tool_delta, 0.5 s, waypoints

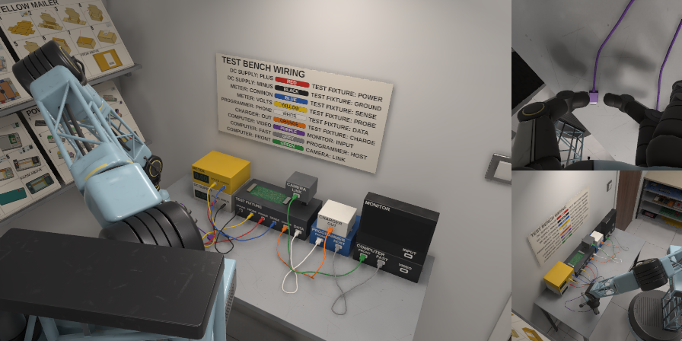R -335 934 1119, 5 100 3, 88 -5 47, 21, tips 0 -24 157, 30 125 157, 0 21 160, -30 125 157. Base. Camera 975, 1 52 86, 100 -2 0

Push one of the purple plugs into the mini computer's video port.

R499497539499501499501t500500501i500500500m500500500r500500500 B500500500
